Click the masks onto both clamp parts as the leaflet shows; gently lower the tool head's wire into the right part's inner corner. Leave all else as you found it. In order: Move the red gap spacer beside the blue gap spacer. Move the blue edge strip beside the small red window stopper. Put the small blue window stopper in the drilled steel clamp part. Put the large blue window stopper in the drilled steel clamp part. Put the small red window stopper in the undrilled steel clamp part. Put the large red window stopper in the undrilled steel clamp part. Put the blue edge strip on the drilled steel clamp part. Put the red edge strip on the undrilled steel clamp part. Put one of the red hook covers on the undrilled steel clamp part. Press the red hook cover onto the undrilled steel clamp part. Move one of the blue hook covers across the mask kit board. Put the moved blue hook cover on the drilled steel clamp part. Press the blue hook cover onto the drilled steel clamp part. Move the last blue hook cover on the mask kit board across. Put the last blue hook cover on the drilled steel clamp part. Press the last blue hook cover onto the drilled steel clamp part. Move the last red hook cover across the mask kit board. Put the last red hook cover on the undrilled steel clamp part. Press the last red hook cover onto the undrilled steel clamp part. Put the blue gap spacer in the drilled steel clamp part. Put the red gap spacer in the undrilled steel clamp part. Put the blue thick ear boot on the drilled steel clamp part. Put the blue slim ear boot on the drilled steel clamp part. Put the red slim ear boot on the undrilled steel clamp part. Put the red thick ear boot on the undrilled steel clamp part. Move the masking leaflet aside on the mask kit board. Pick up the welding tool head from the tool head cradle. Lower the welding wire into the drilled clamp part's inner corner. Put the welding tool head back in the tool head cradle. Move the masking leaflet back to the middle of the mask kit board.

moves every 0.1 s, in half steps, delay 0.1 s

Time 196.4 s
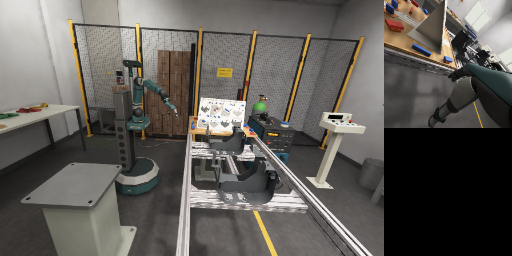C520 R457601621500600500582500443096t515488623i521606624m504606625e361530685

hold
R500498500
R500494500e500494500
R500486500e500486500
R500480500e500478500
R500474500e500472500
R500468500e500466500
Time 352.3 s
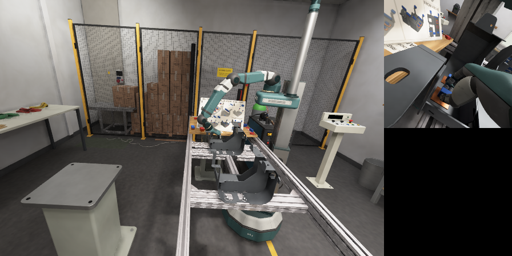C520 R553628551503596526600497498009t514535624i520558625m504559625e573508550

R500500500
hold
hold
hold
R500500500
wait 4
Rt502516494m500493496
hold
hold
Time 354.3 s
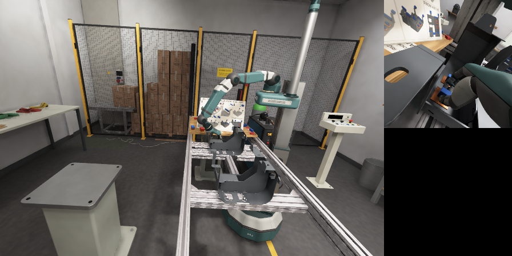C520 R553628550503596526600497499019t515530624i521564625m504564625e573508550

R500496500
R500478500
R501454503
R501418503
R499390502
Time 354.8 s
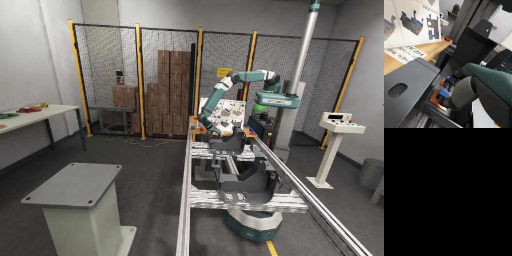C520 R553621551503597526600497499024t515527624i521566625m504566625e573497550

R500378500
R500376500
R500374500
R500374500
R502376501
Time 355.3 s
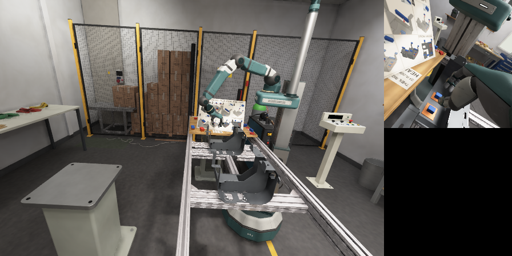C520 R553591551502597526600498499024t515527624i521566625m504566625e577474551

R500376500
R498378504503504499500
R494380511504508505500
R486406529508522514500
R478438549513536523500
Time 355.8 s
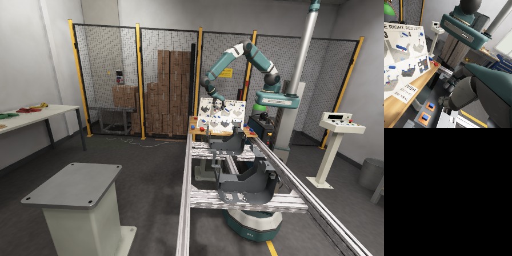C520 R552555552500596527600502494024t515527624i521566625m504566625e590449558

R470468559514544528500
R468488560514548528500
R469498558514548528500
R471500557513548527500
R475500559513550527500
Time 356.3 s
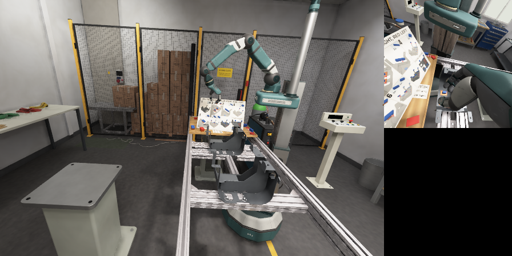C520 R544549569491591541585529456024t515527624i521566625m504566625e594442568

R478498561512550527500
R482498563511550526500
R481498565508550527500
R483500566508552527500
R483500566507552524500
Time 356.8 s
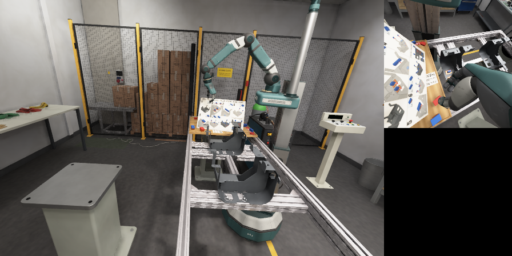C520 R538549587492584554546551427024t515527624i521566625m504566625e597438578

R484498567507550524500
R488498568506550526500
R491498570505552525500
R495498572505552525500
R497498573503552524500
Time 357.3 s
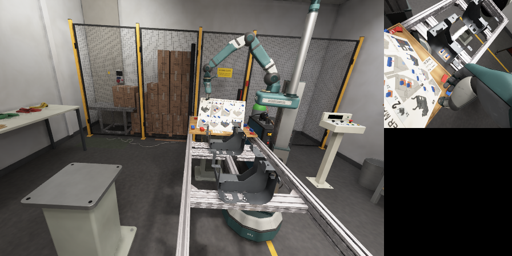C520 R535549604501580560500560420024t515527624i521566625m504566625e601436584

R498498574503552524500
R500498575502552526500
R502498576502550526500
R505498578502550526500
R510498578501550528500
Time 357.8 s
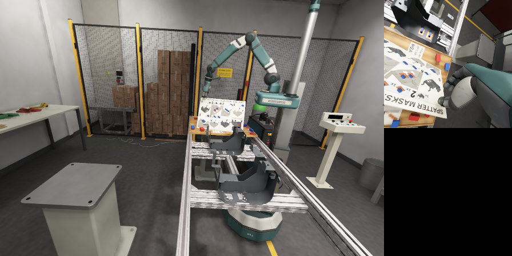C520 R535548624512580558449556434024t515527624i521566625m504566625e606434592

R514496578501550528500
R518496580499550527500
R518498580498550529500
R517498578498546529500
R517498566500538525500
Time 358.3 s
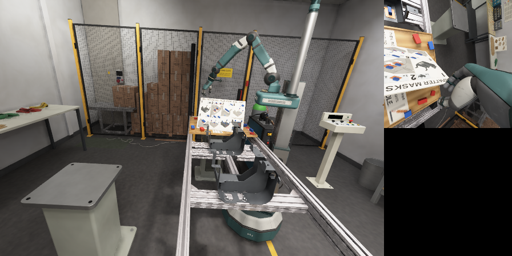C520 R539548646517585550411535471024t515527624i521566625m504566625e612432601

R514498551498530520500
R509498530501516512500
R504500514
R501500503500500500500
hold
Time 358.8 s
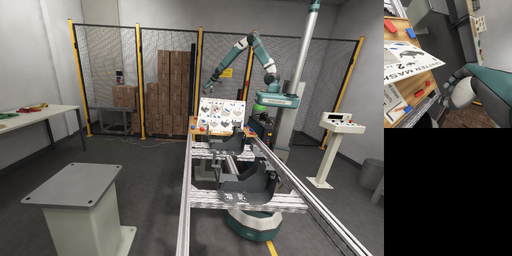C520 R542548655516587546403524489024t515527624i521566625m504566625e613432603

hold
B499500499
B494500492
B483500478
R504498500 B470501460
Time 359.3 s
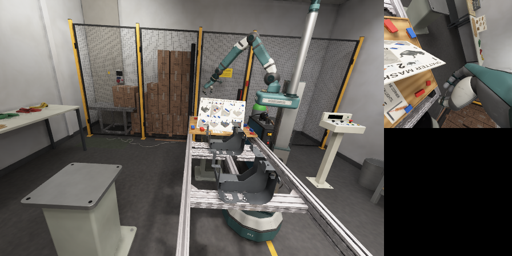C520 R544548656517587546403524490024t515527624i521566625m504566625e617432603

R509496500 B458502443
R508496502 B450503433
B446504429
R501500498 B446504429
B449504434
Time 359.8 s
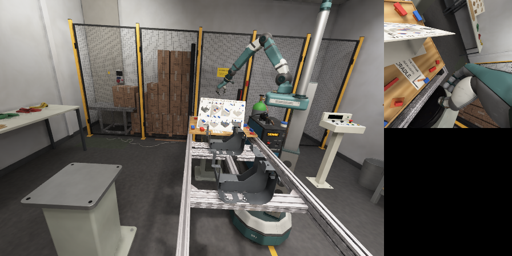C520 R583548670525587542403524508024t515527624i521566625m504566625e642432604

B456503443
R498500500 B465502457
R496502501500500500500 B478501474
R494502501 B491501489
R494502501
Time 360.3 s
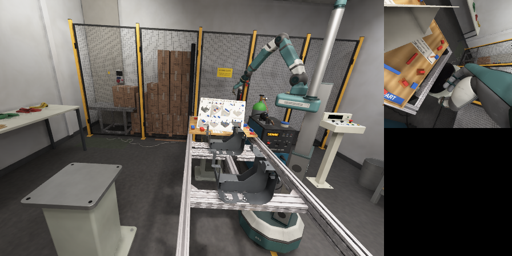C520 R623547675532587537406523526024t515527624i521566625m504566625e668432600

hold
hold
hold
R502520498
R500548500
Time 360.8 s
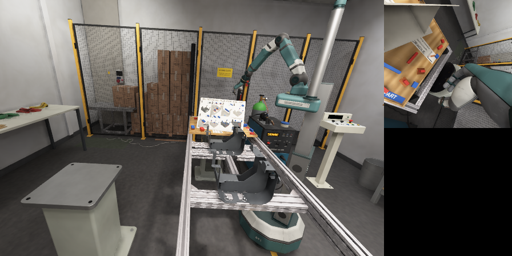C520 R623548676532587537407523527024t515527624i521566625m504566625e668433600

R500572502
R502586500
R502592498
R502594498
R504594498
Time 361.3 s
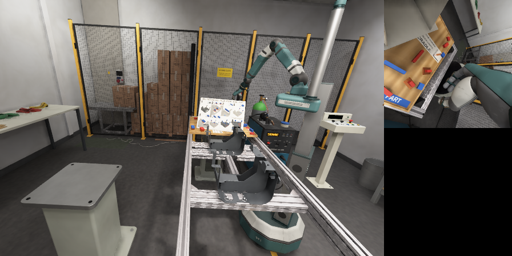C520 R623567676533587536407524527024t515527624i521566625m504566625e662441609

R502594498
R502592498
R502592498
R502580498
R500568498500502502500
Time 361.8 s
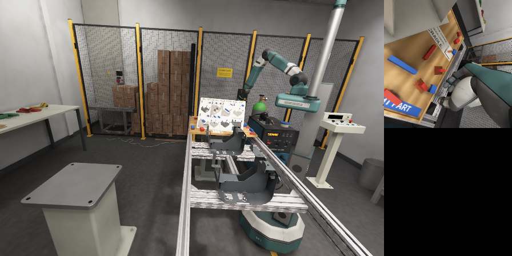C520 R624594675533587536407524527024t515527624i521566625m504566625e654461622

R500550498
R500532498
R500516498
hold
hold
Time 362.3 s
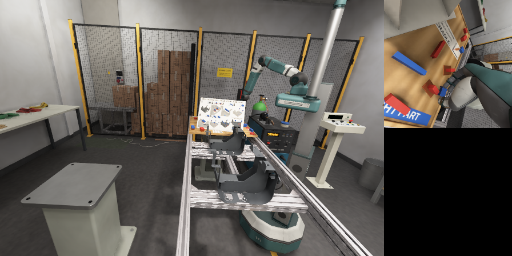C520 R624604675533587536407524528024t515527624i521566625m504566625e653468624

hold
R500508502
R500520502502502502500
R500532502
R500536502500504502500
R500536502500502502500
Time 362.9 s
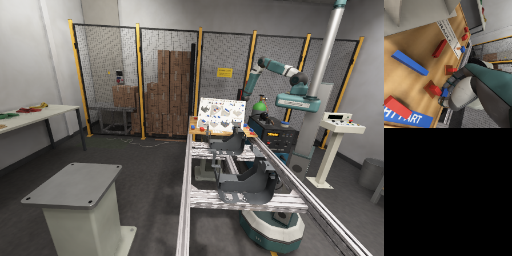C520 R624609676532588536407522529024t515527624i521566625m504566625e652473626

R500530502
R500520500
R500512498
R500506498
hold
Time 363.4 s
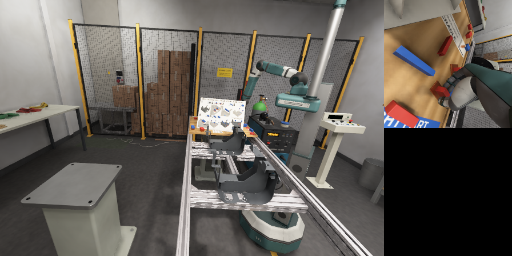C520 R624615676532588536407522530024t515527624i521566625m504566625e651478627

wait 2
Rt501503500i500499500
Rt501509498i500496499m500498500
Rt501503500i500499500m501500500
Rt501508498i500495499m500497500
Rt500499500i500501500m501500500
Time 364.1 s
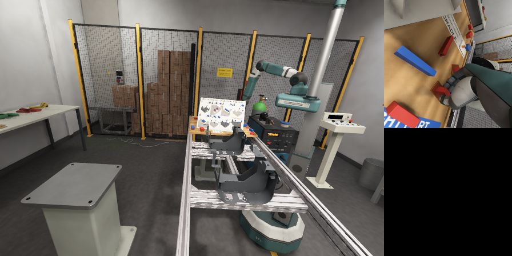C520 R624615676532588536407522530018t515532623i521564625m504566625e651478627

Rt500506498i500496499m500497499
Rt501512497i500492498m500496499
Rt501515495i500490497m500495498
R500500500500504502500i500490497m500496499
R500500500501508508500t501512496m500496499
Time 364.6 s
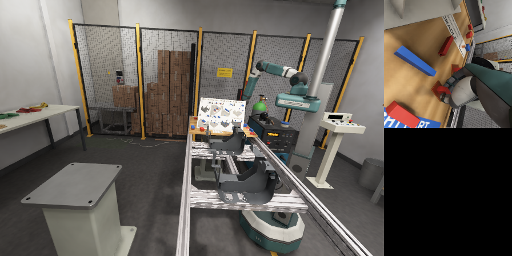C520 R624615676532588536407521530010t516537622i521562624m504562624e651478627

R500500500505514515500t501511497
R502500500506518521500t501510497i499491497
R502502502506522523500t501508498i499493498m500497499
R502502502502522522500t501505498i500495498m500498499
R502500502496524520500t501503499i500496499
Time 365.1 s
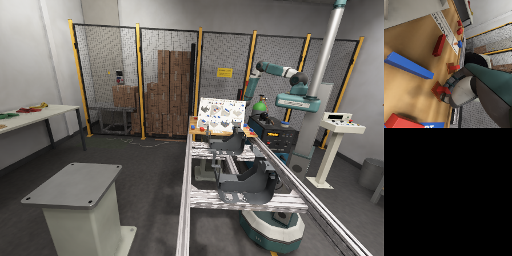C520 R624615676523591535411505545010t515537623i521561624m504562624e651480628

R502500502488524517500t501502500i500498500m500499500
R502500504484526514500t502502500
R502498504485526512500i500497500
R502498504485526512500m500498500
R502498504484526514500t501502500i500499500
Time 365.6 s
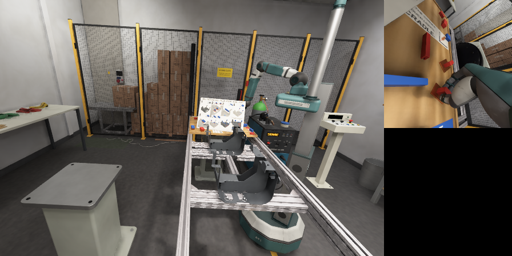C520 R624615676516597520424500564012t516535624i521561625m504563625e653479629

R502500504484528514500t500501500m500499500
R504500504486528515500t501500500
R504500502488528515500i500500499
R502500502488526515500t500499500i500501500
R502500502488526515500
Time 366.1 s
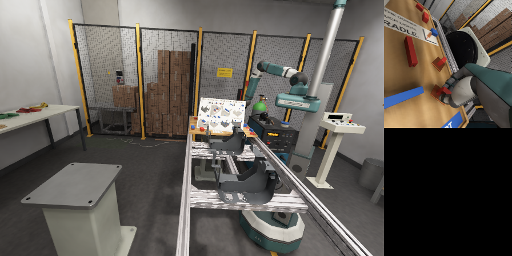C520 R624615676505600504443500582013t516534624i521561625m504562625e654479630

R502500502490528517500m500501500
R504500502492528517500
R506500501492528517500
R506500501492528517500m500499500
R504500500494526519500
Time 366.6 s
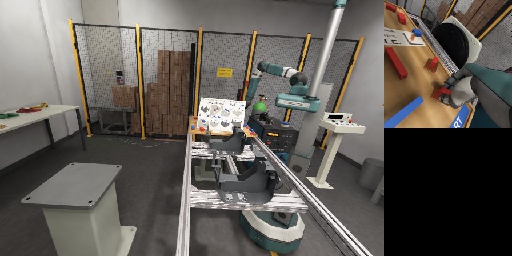C520 R624615676489599496466500594015t516533624i521562625m504563625e656479631

R504500500496526520500
R504500500496526520500
R504500500494526519500
R506500501494526521500
R506500501496526522500
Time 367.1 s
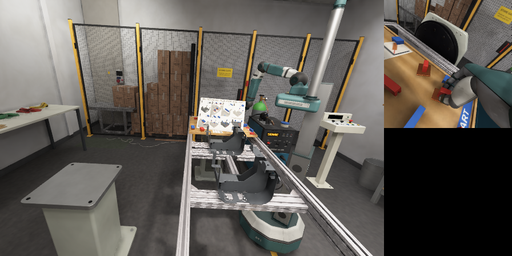C520 R624615676472596496487500599015t516533624i521562625m504563625e657480632

R504502500496526522500
R504502500494524519500
R504500500494520517500
R502500500497508508500
R500500500503494494500
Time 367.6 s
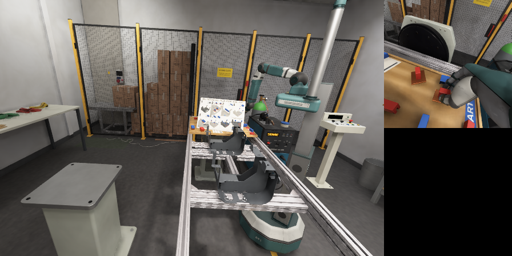C520 R625615677453588500510505599015t516533624i521562625m504563625e657482633

R498498500503482486500
R496496500504480482500
R498498502504478482500t500499500
R498498502506478483500
R496498500504478482500i500501500
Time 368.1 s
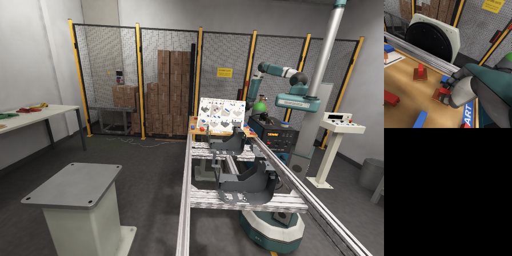C520 R625615677466594497495501600015t516532624i521562625m504562625e657480632

R496498500504478482500
R498498500503484488500
hold
Rt500499500
B500500500
